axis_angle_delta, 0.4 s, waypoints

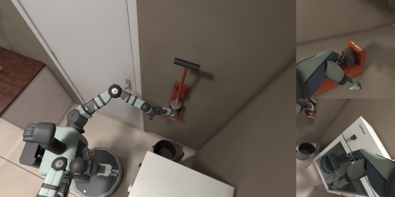R 336 -91 1250, 0 0 -100, 100 0 0, 81, tips 13 -10 103, 18 89 104, 3 90 105, -11 90 102. L 673 409 987, 24 70 -67, -95 31 -1, 81, tips 13 7 104, 16 -87 105, 4 -86 106, -11 -86 102. Camera 549 -208 2261, -3 48 -88, 100 6 0

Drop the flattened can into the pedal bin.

right position: 0.1 0.0 0.0
left position: -0.6 -1.8 -0.2; rotation: 0.13 0.99 -0.07 0.4; thumb: 0.0 0.1 0.0; index: 0.3 0.1 0.0; middle: 0.0 0.0 0.0; ring: 0.0 0.0 0.0
